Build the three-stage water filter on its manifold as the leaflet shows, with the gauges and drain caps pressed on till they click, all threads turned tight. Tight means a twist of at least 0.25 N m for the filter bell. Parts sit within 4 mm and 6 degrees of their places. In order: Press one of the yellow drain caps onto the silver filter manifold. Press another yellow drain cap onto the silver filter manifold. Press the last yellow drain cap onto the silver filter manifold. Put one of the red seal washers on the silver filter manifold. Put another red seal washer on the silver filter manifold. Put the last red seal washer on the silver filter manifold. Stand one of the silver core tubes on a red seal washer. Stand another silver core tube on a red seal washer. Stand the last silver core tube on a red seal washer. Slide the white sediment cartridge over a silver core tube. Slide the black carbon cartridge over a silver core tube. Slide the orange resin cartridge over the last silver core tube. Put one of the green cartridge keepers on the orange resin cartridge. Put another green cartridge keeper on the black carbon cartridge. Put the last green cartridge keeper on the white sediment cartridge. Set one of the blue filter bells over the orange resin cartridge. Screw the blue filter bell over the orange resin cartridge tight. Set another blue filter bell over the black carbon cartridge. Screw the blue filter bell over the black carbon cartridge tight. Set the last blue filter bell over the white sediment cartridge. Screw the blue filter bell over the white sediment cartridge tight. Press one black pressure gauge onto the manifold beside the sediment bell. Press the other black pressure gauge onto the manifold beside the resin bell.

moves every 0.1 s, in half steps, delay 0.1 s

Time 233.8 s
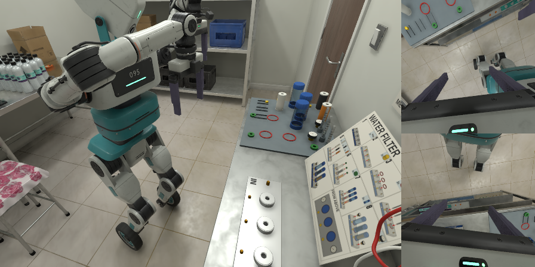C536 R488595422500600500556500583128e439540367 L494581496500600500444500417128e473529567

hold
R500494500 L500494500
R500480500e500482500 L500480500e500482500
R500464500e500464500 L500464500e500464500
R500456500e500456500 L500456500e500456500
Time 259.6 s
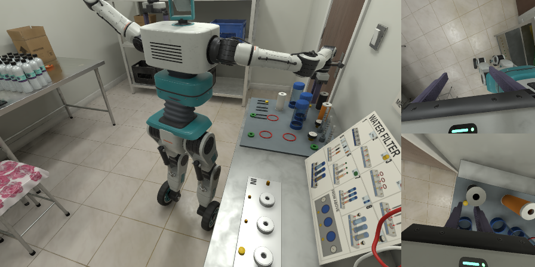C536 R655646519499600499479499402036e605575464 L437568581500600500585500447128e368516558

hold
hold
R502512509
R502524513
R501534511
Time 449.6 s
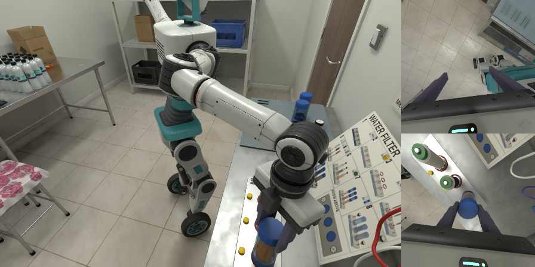C536 R538622314498600500533501406057e488545368 L497568584500600500536500407128e427516608

R504500499496608499500
R504500499496606499500
R504500499494606500500
R504500499494608500500e501486502
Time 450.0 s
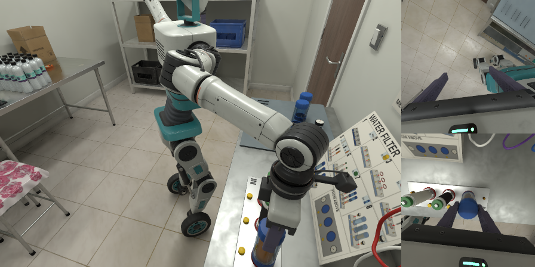C536 R538622314499600501447501415057e489542369 L497568584500600500536500407128e427516608

R505500497494608500500
R505500497496606501500
R505500497495606503500
R503500497495608503500
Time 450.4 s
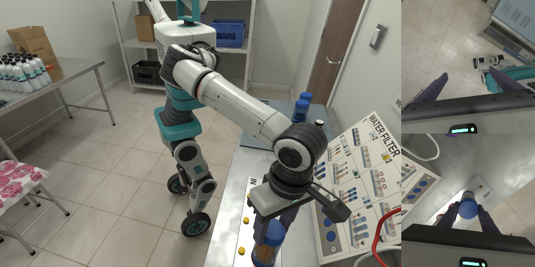C536 R538622314500600501405500470057e490541369 L497568584500600500536500407128e427516608

R502500499495608503500e510482503
R502500499495606503500
R502500499497606503500
R502500499498608501500
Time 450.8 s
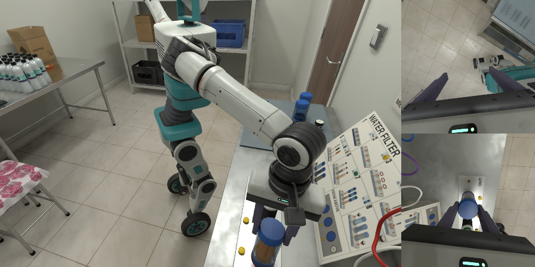C536 R538622314500600500412500547057e491537370 L497568584500600500536500407128e427516608

R502500499498608501500
R502500499498606501500e518484503
R502500499498606501500
R502500499498600501514
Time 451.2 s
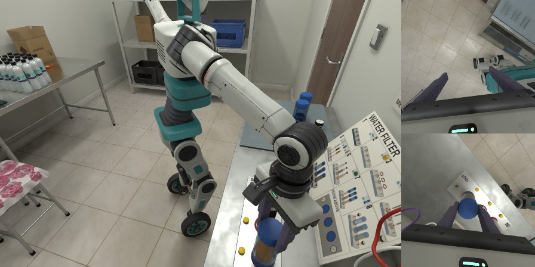C536 R538622314499600500473500596057e495533371 L497568584500600500536500407128e427516608

R502500499498562501500
R502500499498522501500
hold
R500500500
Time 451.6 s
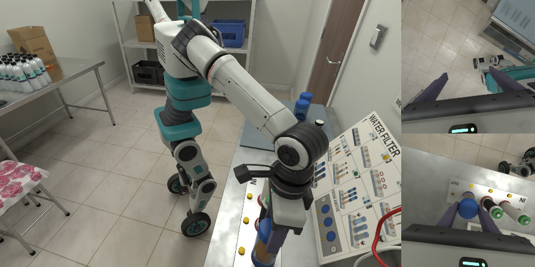C536 R538622314499600500520500598068e498530372 L497568584500600500536500407128e427516608

hold
R498500499500494500500
R500500500500456500500
R500500500502416501500
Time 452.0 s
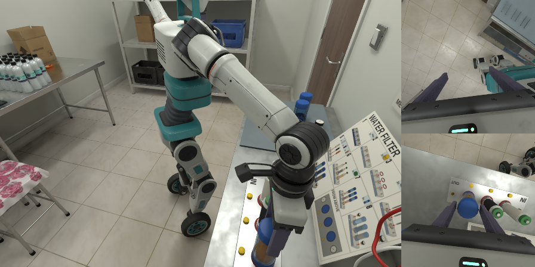C536 R538622314499600499519501598071e498530372 L497568584500600500536500407128e427516608

R500500500502398501500e481522492
R500500500502394501500
R500500500499394502500
R500500500499394502500
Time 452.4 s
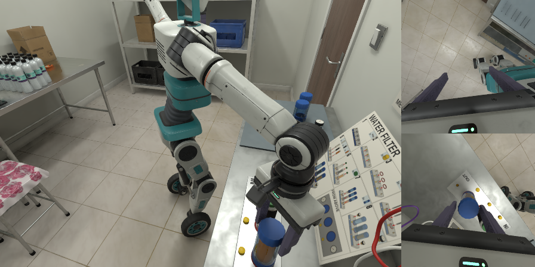C536 R538622314499600500450499587071e494534371 L497568584500600500536500407128e427516608

R500500500502394501500e485522495
R501500498502396501500
R501500498502396501500
R500500500502394501500
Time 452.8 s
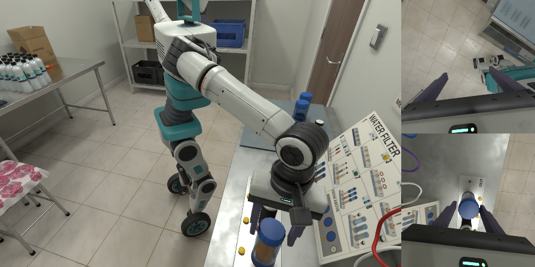C536 R538622314499600500403499524071e492538370 L497568584500600500536500407128e427516608

R500500500500394500500e487520496
R500500500500394500500
R498500499502394501500
R499500502502394501500
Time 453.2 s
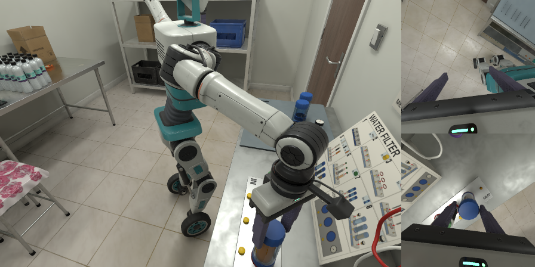C536 R538622314499600499415499447071e489541369 L497568584500600500536500407128e427516608

R502500501502396501500
R500500500502396501500e494516498
R500502500502394501500
R500500500501394502500
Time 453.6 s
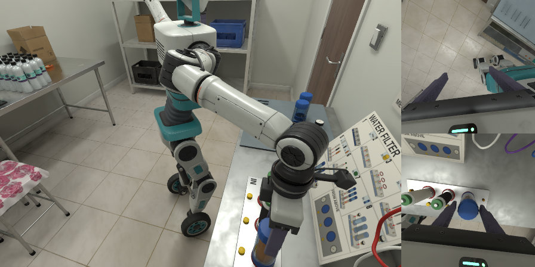C536 R538622314499600500489500401071e488545368 L497568584500600500536500407128e427516608

R500500500499394502500
R500500500502394501500e492518500
R498500499502396501500
R500502500502402501460
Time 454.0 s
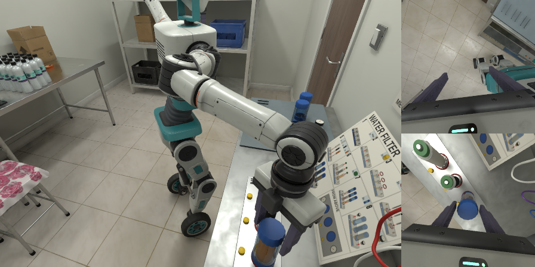C536 R538622314499600499564500423071e487548368 L497568584500600500536500407128e427516608

R500500500502438501460
R500500500500476500460
R502500499498496499460
R502500499500500500490
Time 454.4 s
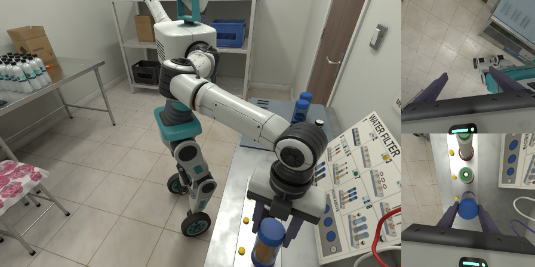C536 R538622314499600500588501453058e487548368 L497568584500600500536500407128e427516608

R502500499500500500490
R502500499500500500490
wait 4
R502500499500542500500
R502500499498584499500
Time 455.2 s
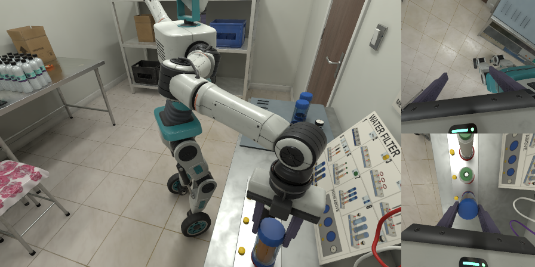C536 R538622314499600500589501454057e487548368 L497568584500600500536500407128e427516608

R502500499498598499500e504494499
R502500499498598499500
R502500499498596499500
R502500499496596499500
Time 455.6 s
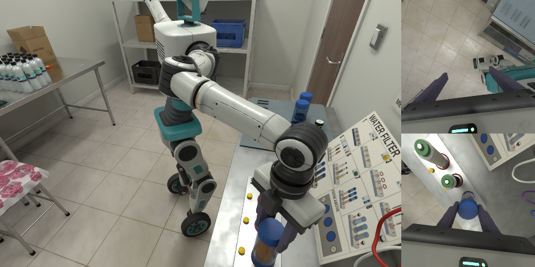C536 R538622314499600500540501408057e488547368 L497568584500600500536500407128e427516608

R502500499496598499500e502490501
R502500499496598501500
R502500499496596501500
R502500499496596501500
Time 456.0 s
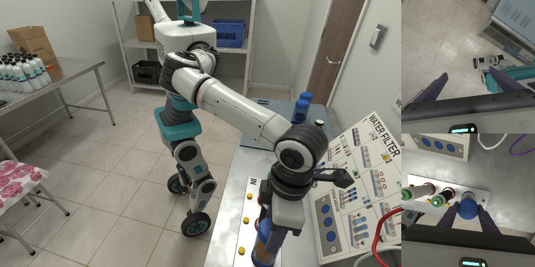C536 R538622314499600501468501405057e489544368 L497568584500600500536500407128e427516608

R502500499496596501500e501488502
R502500499495596503500
R502500499495596503500
R502500501495596503500
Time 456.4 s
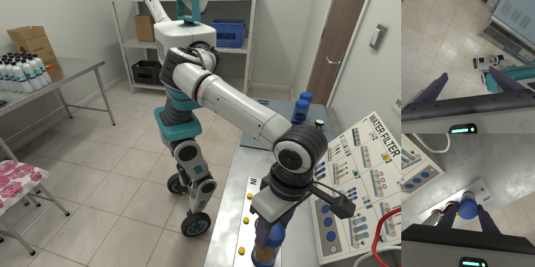C536 R538623314500600501409500459057e490541369 L497568584500600500536500407128e427516608

R502500501495598503500e507480504
R502500501497598503500
R504500501497596503500
R504500501497592503500e514484502
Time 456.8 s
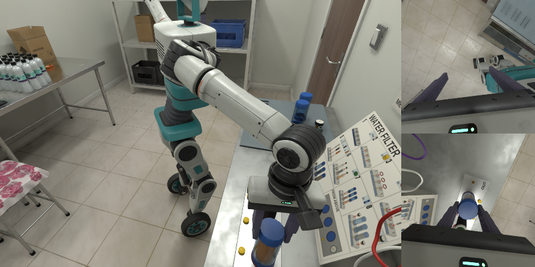C536 R538623314500600500405500532057e491537370 L497568584500600500536500407128e427516608

R504500501497578503500
R504500501499560502500
R504500501499552502500
R504500501499548502500
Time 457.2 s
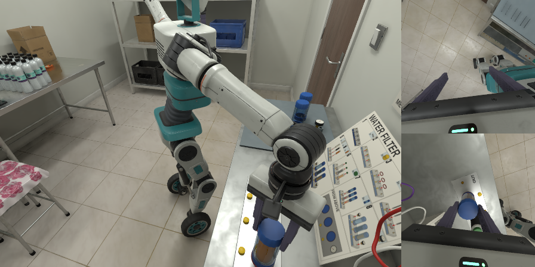C536 R538623314499600500432500574057e493535370 L497568584500600500536500407128e427516608

R504500501499532502500
hold
R502500499
hold
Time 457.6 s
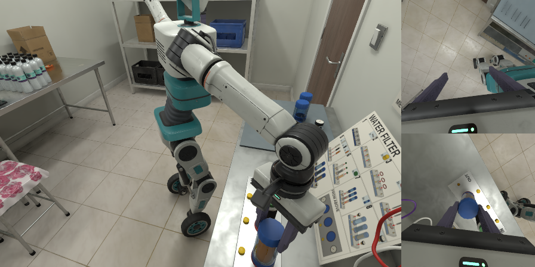C536 R538623314498600499449500586057e494534371 L497568584500600500536500407128e427516608

R502500499500506500514
hold
hold
hold
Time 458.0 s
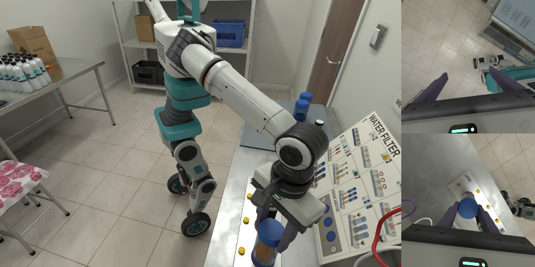C536 R538623314498600499450500587057e494534371 L497568584500600500536500407128e427516608

hold
hold
R498496499
R498476499
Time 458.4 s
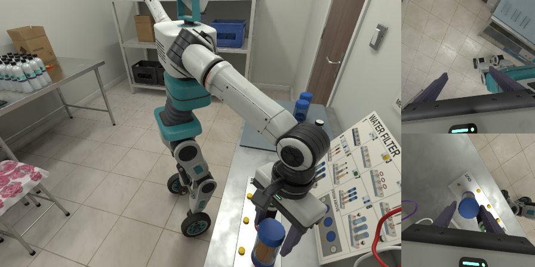C536 R539623314498600499451500587071e495534371 L497568584500600500536500407128e427516608

R499454502
R505432512e488474513
R508422528500496500500
R518442558500486500500
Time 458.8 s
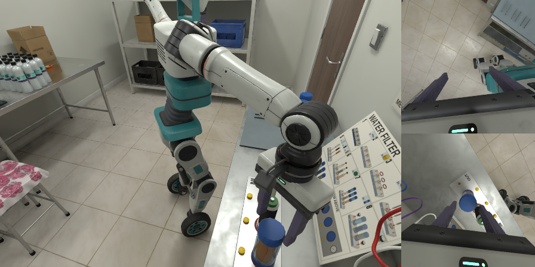C536 R539611316498600499451500587071e493530372 L497568584500600500536500407128e427516608

R529468586502476501500
R533486598502468501500
R535492600502464501507
R536496596502462499500e481486515
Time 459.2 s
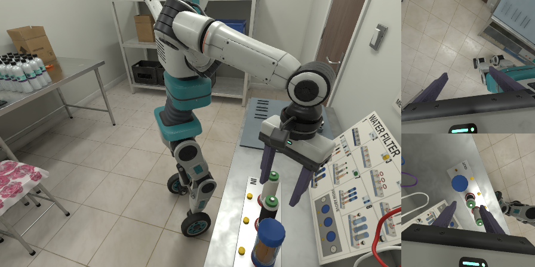C536 R546604337498600498433500574071e487520379 L497568584500600500536500407128e427516608

R535498592502462499500e487494509
R534500588502464499500
R533502585504464501500e499506498
R534502583504462501500e502512492
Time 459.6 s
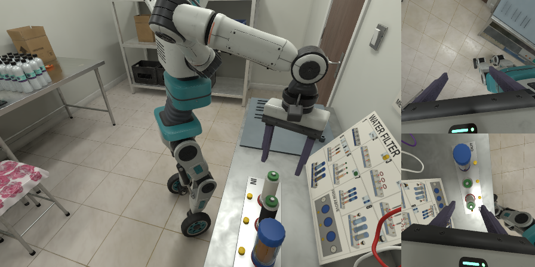C536 R552604354499600498417500555078e485518381 L497568584500600500536500407128e427516608

R535502579502462499500e509508492
R533502579502464499500e515504492
R533502577502464501500
R532502574502464501500
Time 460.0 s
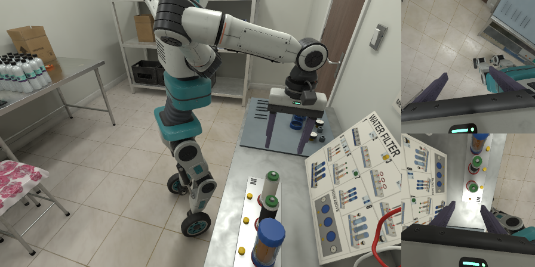C536 R560604371499600499404499529078e487519380 L497568584500600500536500407128e427516608

R533504572502464501500
R533504572502464501500
R535502573502462499500
R535502571502462499500
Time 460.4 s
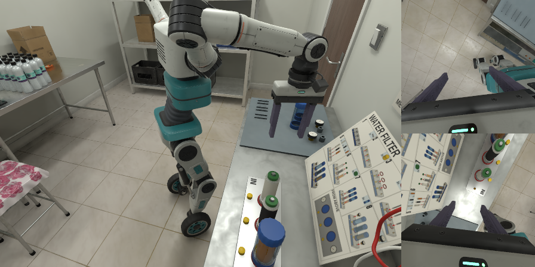C536 R567605387498600499400498502078e495520378 L497568584500600500536500407128e427516608

R536504569502464501500
R536504569502464501500e557526484
R536504569502464499500
R538504570502464499500
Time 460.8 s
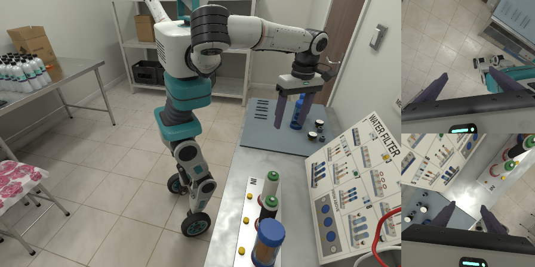C536 R575605403498600499404498473078e506524375 L497568584500600500536500407128e427516608

R538504570500464500500
R540504570502464501500
R541504571502464501500
R539504566501466498500e576528512
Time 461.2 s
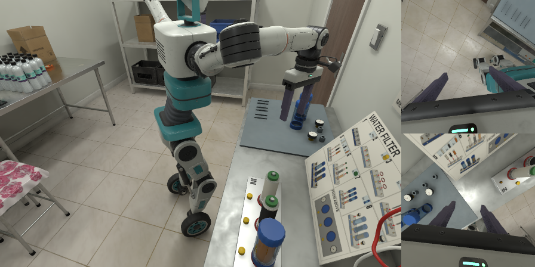C536 R584606420498600499417498445078e527534374 L497568584500600500536500407128e427516608

R537504563502468499500e562488529
R541504566502466499500
R545504572502464499500
R550504578502462499500
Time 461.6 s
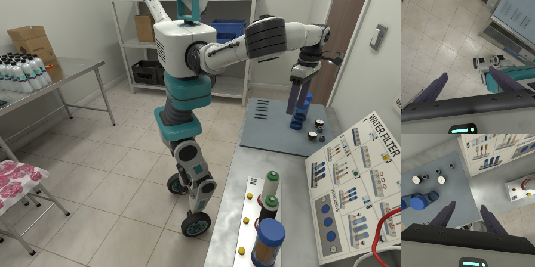C536 R593607435498600499434498425078e542528383 L497568584500600500536500407128e427516608

R551504580502462499500
R553506583502464499500
R556508586503464497500
R560510587503464497500
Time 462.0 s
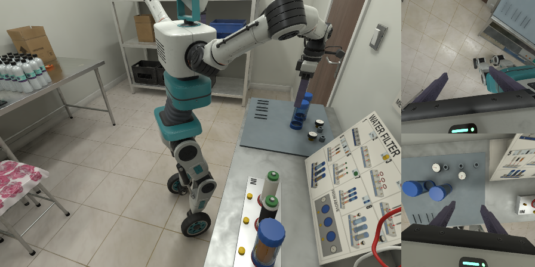C536 R602609450497600499454497411078e552522396 L497568584500600500536500407128e427516608

R562512587502464499500
R557518582502470499500
R550526571503480497500e546526564
R534530546501490496500e534536533
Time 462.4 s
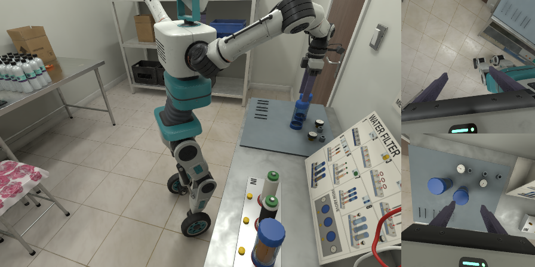C536 R616613470497600499477499403078e568524418 L497568584500600500536500407128e427516608

R515532519e520528510
R505522504
hold
R500502500
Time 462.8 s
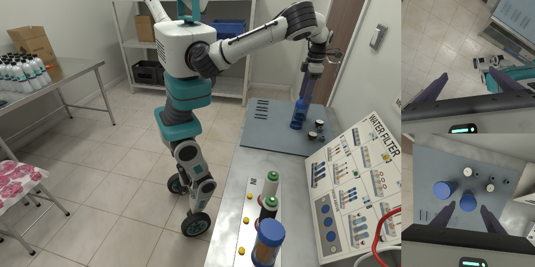C536 R617618472498600499478499402078e571528420 L497568584500600500536500407128e427516608

hold
hold
R502508499
R502522499
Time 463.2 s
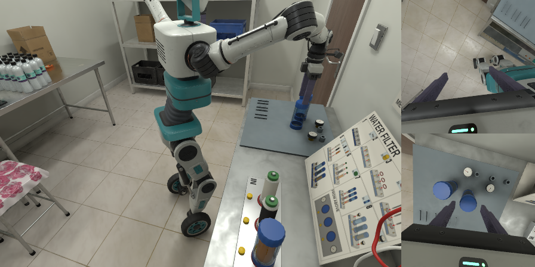C536 R618619472499600499478499402078e571528419 L497568584500600500536500407128e427516608

R502534499
R500538500
R500534500
R500524500
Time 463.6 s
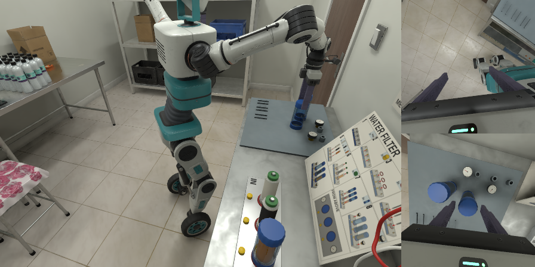C536 R618627472499600499478499402078e572531420 L497568584500600500536500407128e427516608

R500514500
R498506499
hold
R500500500500500500460
